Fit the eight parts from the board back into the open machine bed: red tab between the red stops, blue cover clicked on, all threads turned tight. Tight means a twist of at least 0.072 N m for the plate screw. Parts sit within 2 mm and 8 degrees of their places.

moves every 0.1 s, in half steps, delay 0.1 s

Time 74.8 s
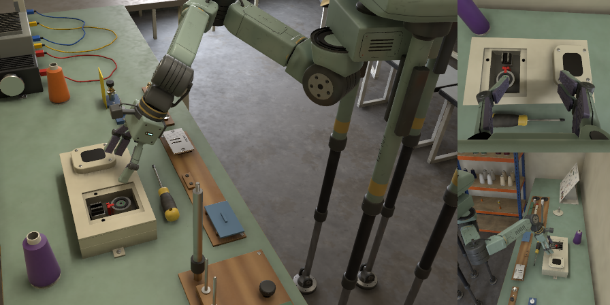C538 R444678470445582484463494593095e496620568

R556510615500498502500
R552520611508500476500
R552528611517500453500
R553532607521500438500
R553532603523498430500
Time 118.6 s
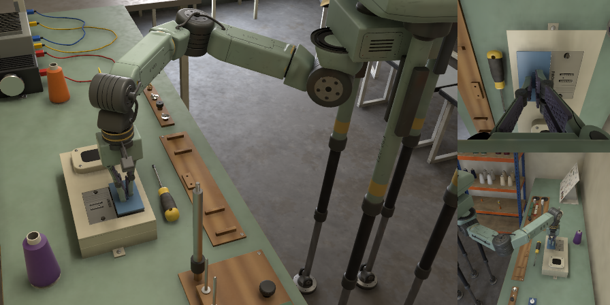C538 R448684451500600500407500462005e480628535

hold
hold
R500508500
R500514500
R500514498
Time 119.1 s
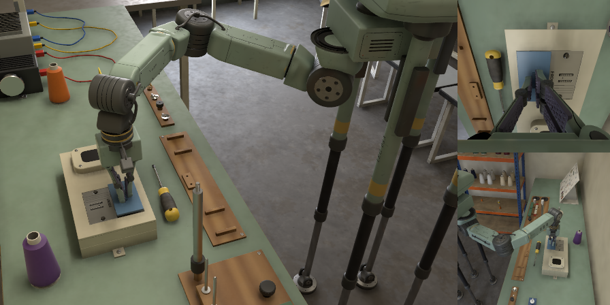C538 R448685451500600500407500462005e480628535

R500508498
R500504500
hold
hold
R500506498
R500510498
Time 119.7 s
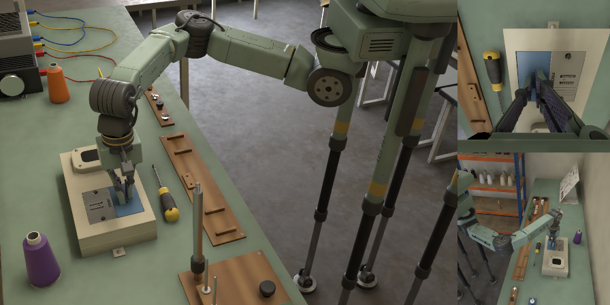C538 R448686451500600500407500462005e480629535

R500516498
R500522500
R500526500
R500530500
hold
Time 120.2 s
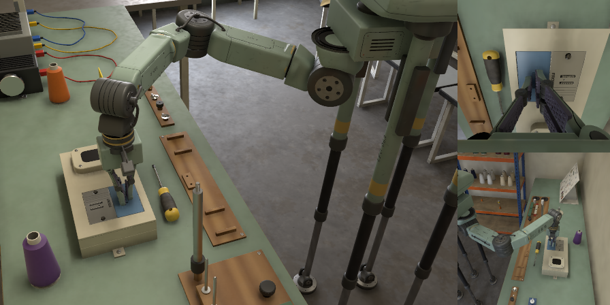C538 R448686451499600500407499462005e480630535

R500528498
R500520498
R500512498
R500504498
R500498498
hold
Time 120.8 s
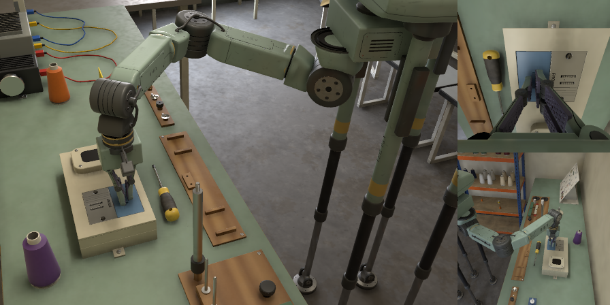C538 R448686451500600500407500462005e480630535

hold
R500498498500498500512
hold
hold
hold
hold
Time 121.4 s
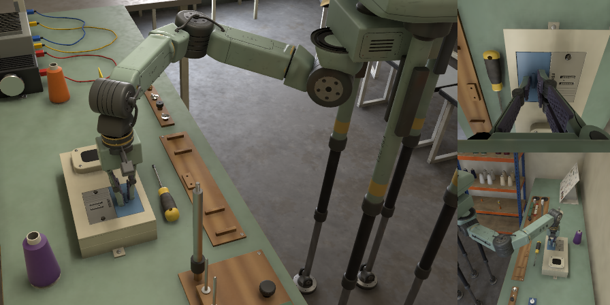C538 R448686451500600500408500461017e480629535

R500500500
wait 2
R500494500500500500530
R500486500
R504472501
R515464504500502500500
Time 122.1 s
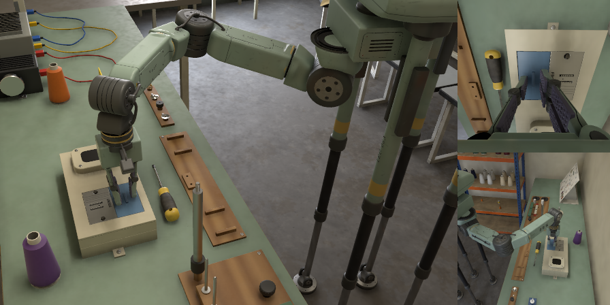C538 R448684451500600500408500461027e480629535

R538462512502504502500
R562470523506504501500
R579492528507506503500
R586516529507506503500
R568534524506506501500
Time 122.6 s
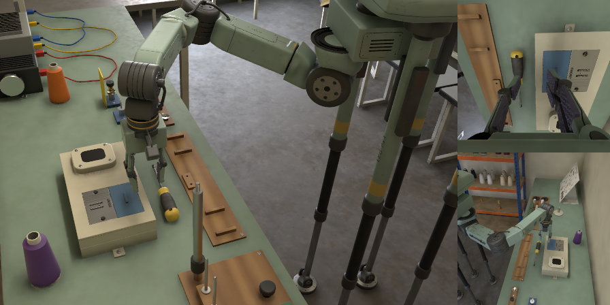C538 R462678456497600504406499465048e483622540

R549542517
R526540508502502498500
R510528502
R502512500
R500504500
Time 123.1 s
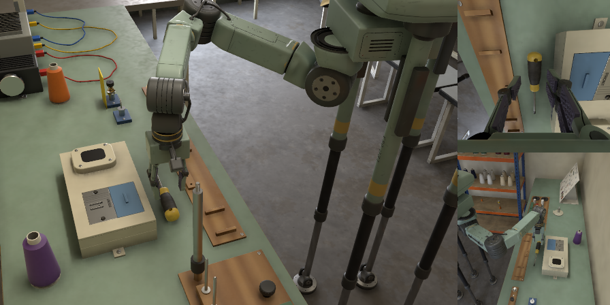C538 R471686458498600506406500467048e484624544

hold
hold
R502504498509500503500
R503508493515500506500
R506514489528498510500
R508522489534498513500
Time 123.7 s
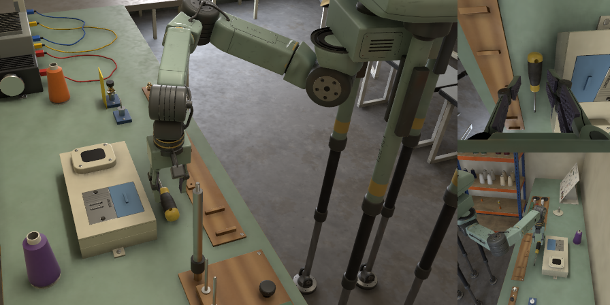C538 R472688458495599514406500467048e483623541

R505536495530498511500
R499548506519498507500
R496544513
R497530509
R499518506
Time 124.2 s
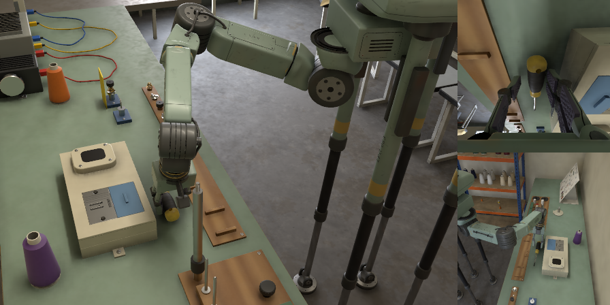C538 R472698458488594532406500466048e481622527

R499510504
R498506502
hold
hold
hold
R500500500500500500474
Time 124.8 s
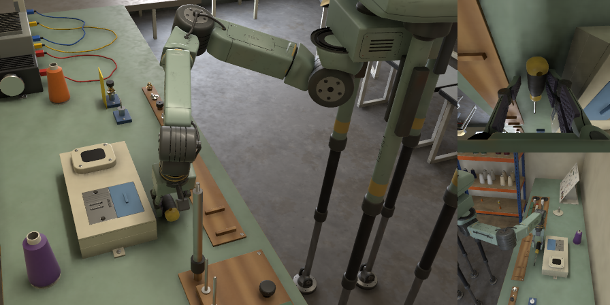C538 R472700459488594532406500466048e480624528

hold
hold
hold
R500500500
hold
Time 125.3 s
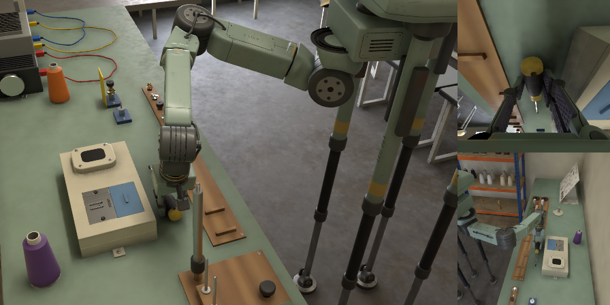C538 R472700459488594532406500466034e480624528

hold
hold
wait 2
R500492500
R500480500
R500460500
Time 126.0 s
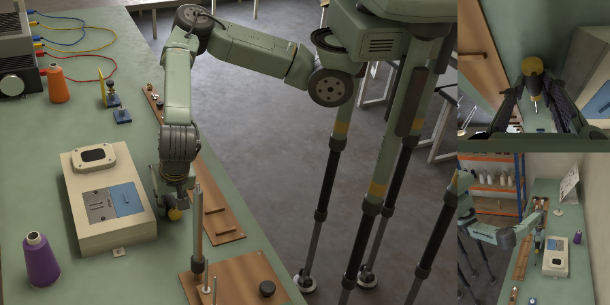C538 R472699459488594532406500466033e480623528

R500442500500504502500e507476507
R498418500493512509500
R496402499487524518500
R491402497474542528500
R489416496465554534500e518478552
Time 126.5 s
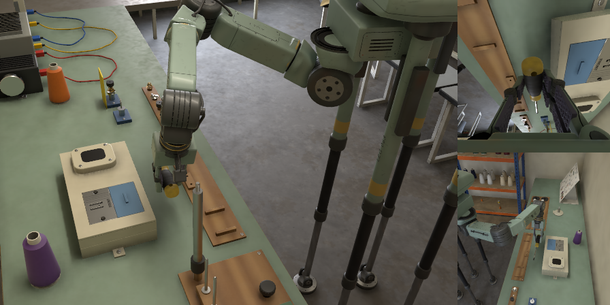C538 R471679458483595527403489478033e484615531

R490434498457560535500e513500557
R488448498455562533500e515500554
R490458498452560530500e508518549
R491464497449558526500e506526550
R490472498445560523500e510520551
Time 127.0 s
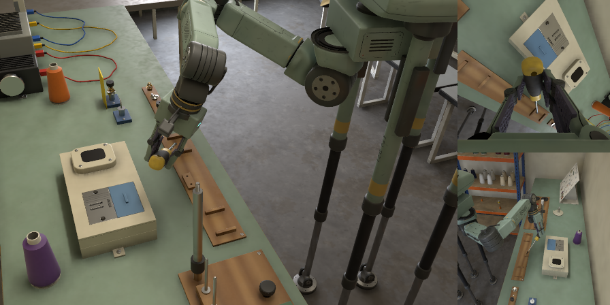C538 R468663458462593502416465541033e488612545

R490480498442558519500
R493492497442554515500
R496502499445548511500
R498512498453540507500
R502518500462530506500
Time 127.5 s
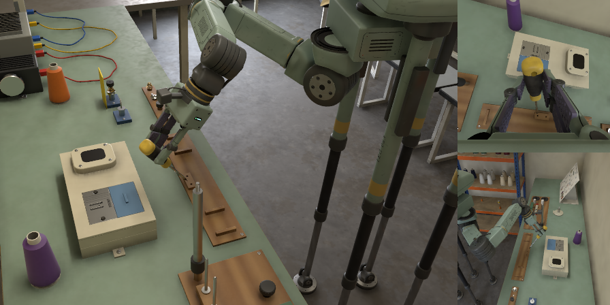C538 R466661457444581480453489588033e491619558

R506524501480514503500
R509524503
R507518503
R505512503
hold
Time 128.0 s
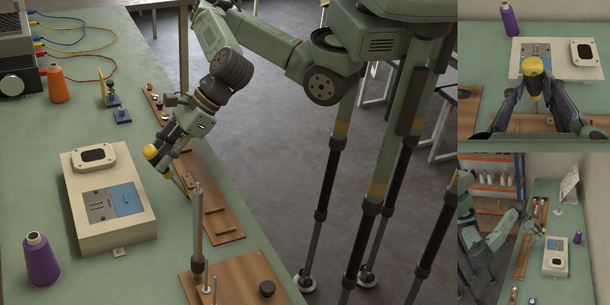C538 R468666458441577475461500592033e491624562

hold
hold
R504500501501502496507
R507500503503502493500
R509498503504500489500
R511496504506500485500
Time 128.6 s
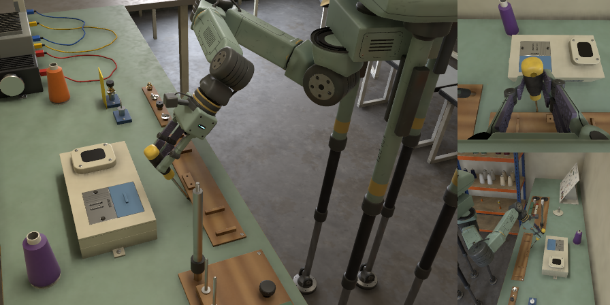C538 R469666458442578476462500592033e491624562

R515494508509500480500
R520490509510500476500
R524490508512500472500
R526490508511500470500
R526490510511500470500
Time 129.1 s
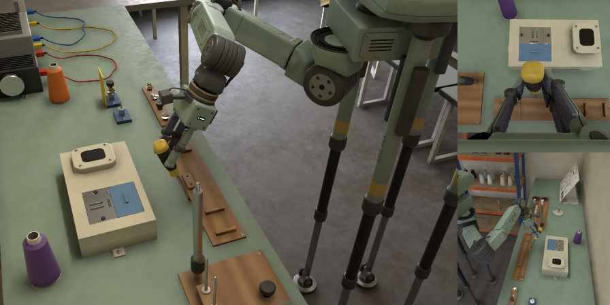C538 R473664460458589483462499592033e491622559

R524492510511500470500
R524492508511500470500
R526494508511500470500
R524496510512500472500
R522496511512500474500e489508481
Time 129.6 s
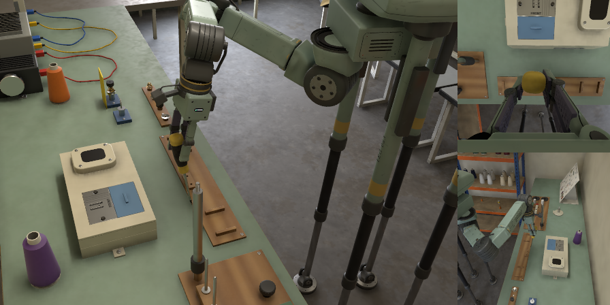C538 R480662462484598493461500592033e489621555

R515498508509500480500
R511500504506500487500
hold
R502502502502500498500
R500502500
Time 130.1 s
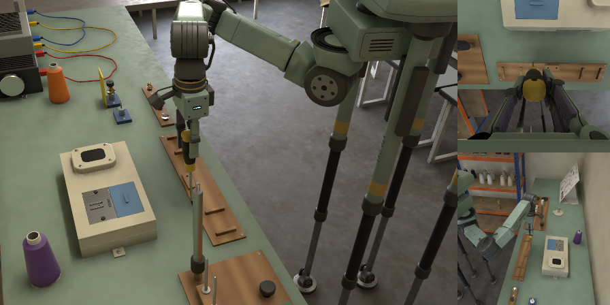C538 R484661464500600500461500592032e487622552

hold
R500500500500500500490
R500494500
R498484500
R498464498
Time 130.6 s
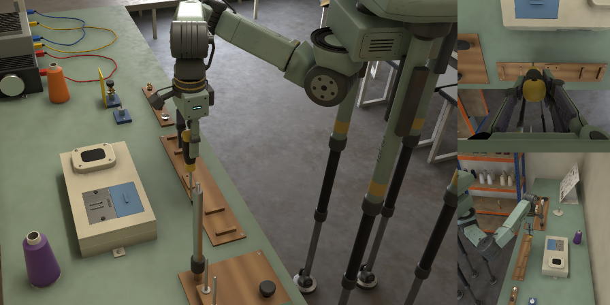C538 R484661464500600500461500592032e487622552

R496444499500498500500
R485422496500486500500
R471414494500466500500e513450480
R448430490500432500500e502470471
R433460488500404500500
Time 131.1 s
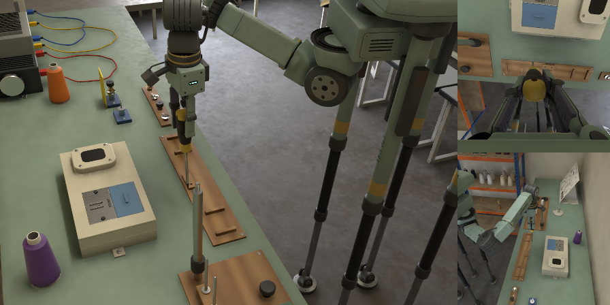C538 R480645463500600500450500587031e489614548

R423488488500390500500
R423502486500388502500
R427506485498388502500
R429508485498386502500e489512467
R427510485500384502500e493504469
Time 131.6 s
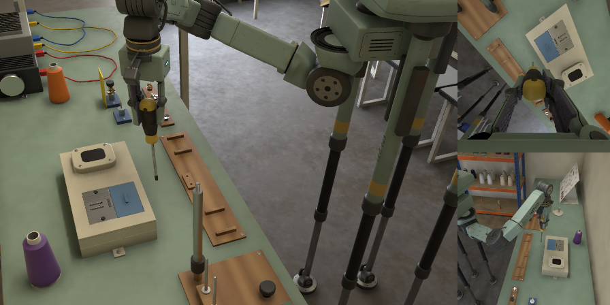C538 R461640460501600500400501509031e483619537

R427508487500388502500e495502466
R431508486500390502500e494500464
R433508486498392502500e501482467
R435508486498394502500e508468470
R437506488498398502500e505478465
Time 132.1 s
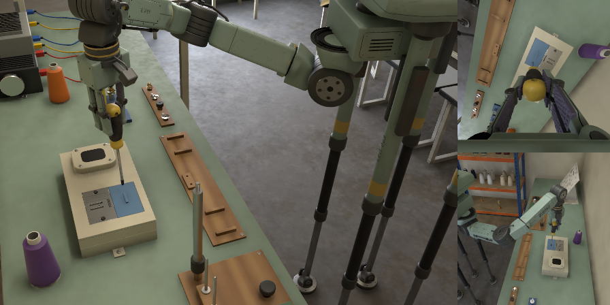C538 R443642457501600500440501420031e482618528

R450504490500416502500
R462506492500436502500
R475504496500458502500
R486502498500474502500
R492500499500486502500
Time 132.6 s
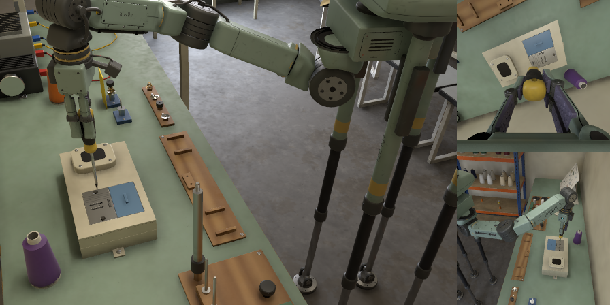C538 R431643454500600500505500400031e482616520

hold
hold
hold
R498504500
R498510498
R498510498
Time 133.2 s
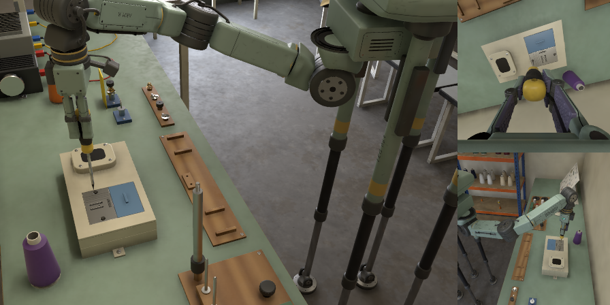C538 R430643454499600500511500401031e482616519

hold
R502502500
R504502501
R506500501
R506500501500500498500
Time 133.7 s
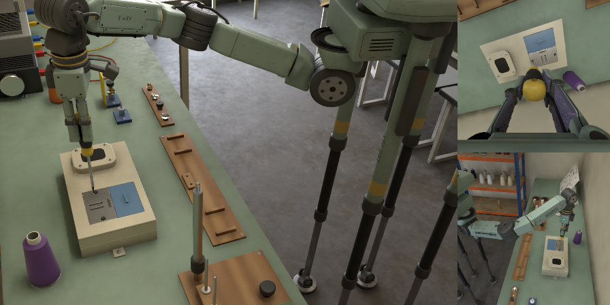C538 R430645454499600500511500401031e482617520

R502500500
R496500499
R494500499
R492500499
R496500501
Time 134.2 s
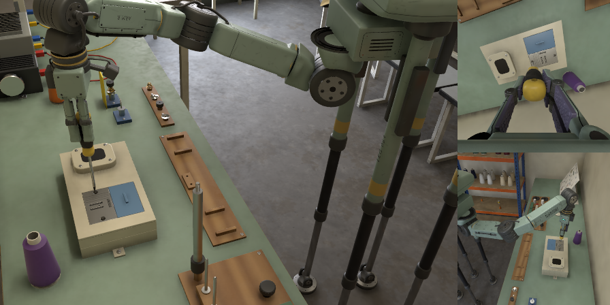C538 R430645454501600500511500401031e482617519

R502500502
R506500501499500504500
R506500501
R502502500
R498504498
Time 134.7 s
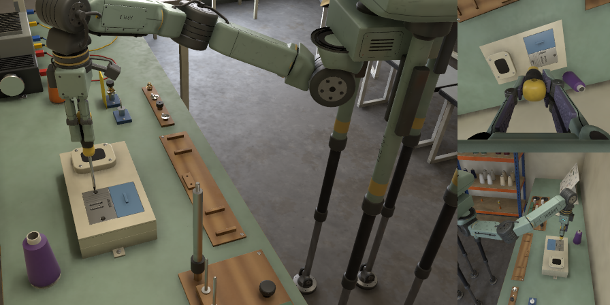C538 R430645454499600500511500401031e482617521

R496504499
hold
hold
hold
R498500500500548500500
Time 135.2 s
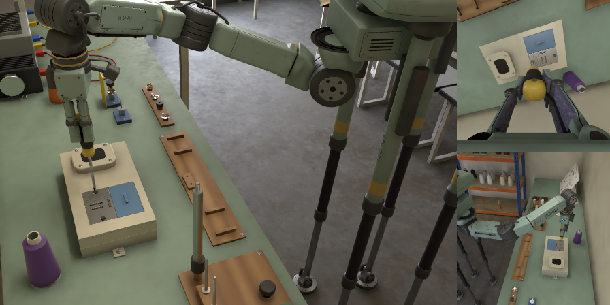C538 R430645454500600500511500401031e482618520

R496500503500596500500
R496500503500616500500
R497500505500616500500
R499500504500618500500
R499500504502616500500
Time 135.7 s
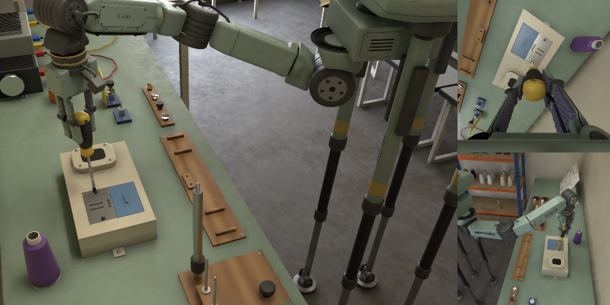C538 R429645455500600499431500427031e482616521

R501500504502618500500
R501500506502618500500
R503500506500618500500
R503500506500616500500
R505500503502618498500
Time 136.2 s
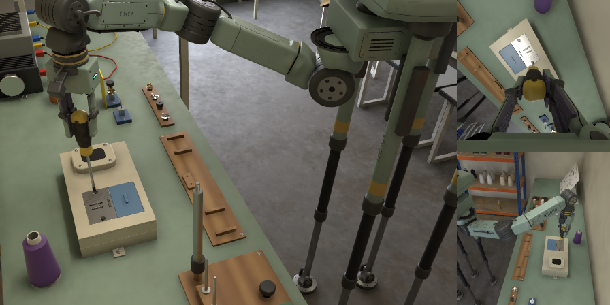C538 R429645456499600500404500527031e483614522

R504500501502618498500
R506500501502618498500
R506500501500618498500
R506500499500614498500
R506500499500618498500
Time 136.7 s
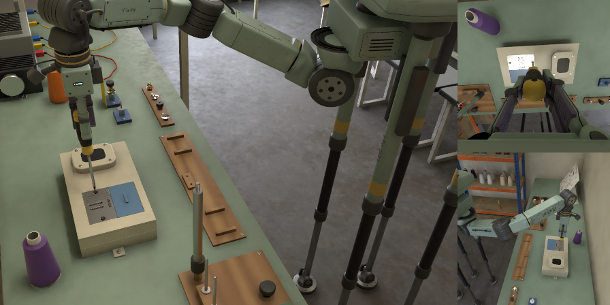C538 R430645457499600500478500598031e485610524

R506500497500616498500
R504500497500616498500
R503500495500616498500
R503500493500618498500
R501500494500616500500e505492495
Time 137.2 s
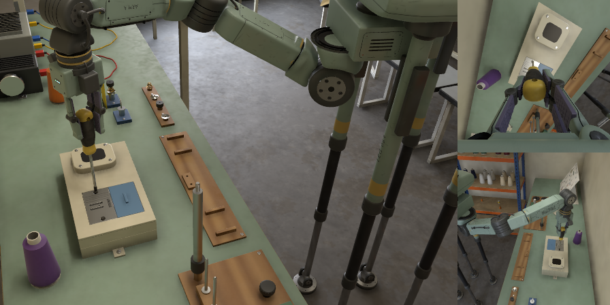C538 R431645456500600500576500565031e487606524

R501500494500614500500
R499500496498620498500
R497500496498610500500
R497496496498566500500
R500492498500514500500
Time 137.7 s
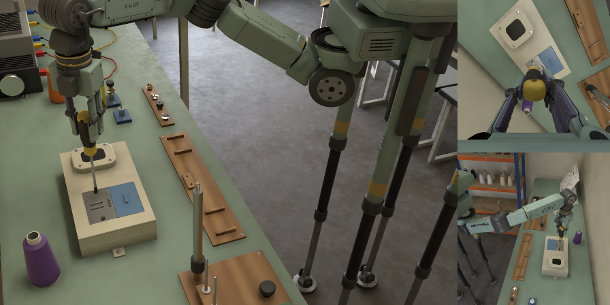C538 R431645455500600500596500471031e489603522

R502492502498452500500
R503496504498404500500
R499500506500386500500
R499500506500380500500
R499500506500382500500
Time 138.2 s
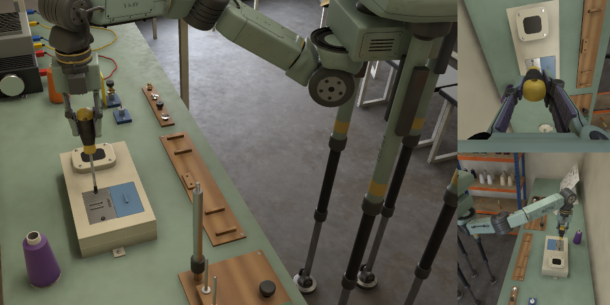C538 R431644455500600500594500535031e488604523

R499500504500380502500
R499500504500380502500
R497500505500382500500
R494498503500380500500
R496500501500378500500
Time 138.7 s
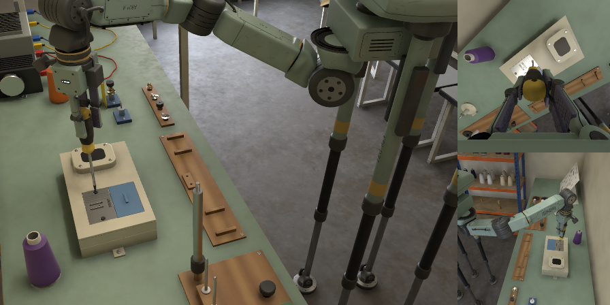C538 R431644457500600500512500599031e486609524

R496500499500380500500
R496500499500382500500
R495500497500378500500
R495500495500384502500
R495500495500418502500
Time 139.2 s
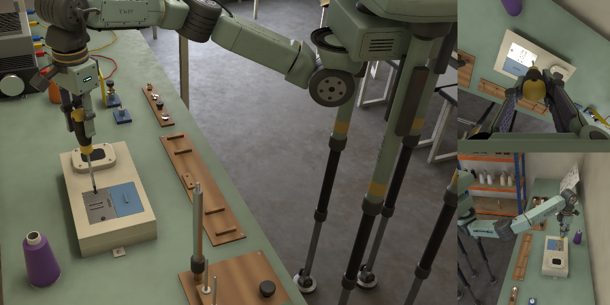C538 R429644456500600500417500555031e484612522

R498502498500458500500
R500502502500482500500
R503502504500494500500
R503500506
hold
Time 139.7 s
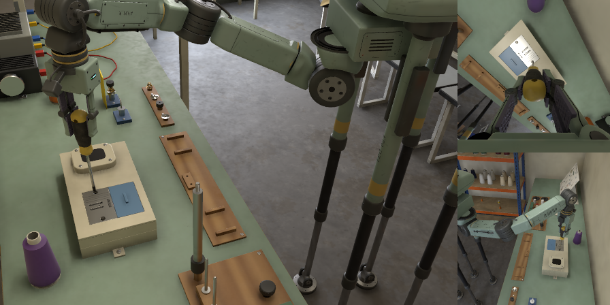C538 R429645456500600500404500528031e483614522

hold
R499500496
R499500494
R497500494
R498500500
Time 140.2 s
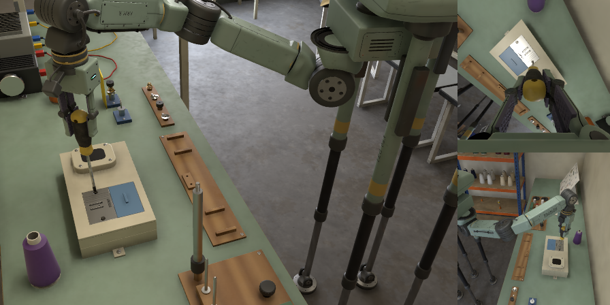C538 R429645456500600500404500528031e483614522

R500500502
R503500506
R501500506
R500502502
R500504498
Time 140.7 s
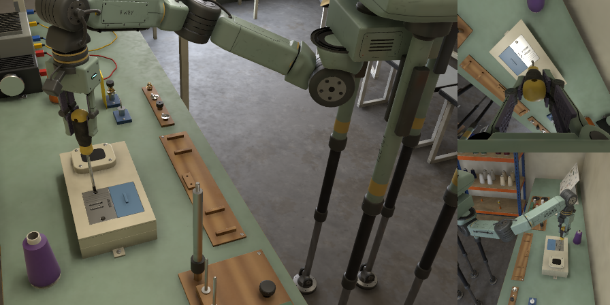C538 R429645457500600500404500528031e483614523

hold
R500502498
hold
hold
R500500502500544500500
R503500504500588500500
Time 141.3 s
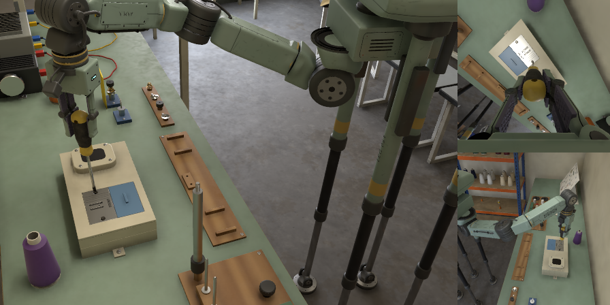C538 R429645456500600500404500528031e483614522

R505500503500610500500
R504500501500608500500
R506500499502610500500
R506500499500608500500
R506500499500608500500
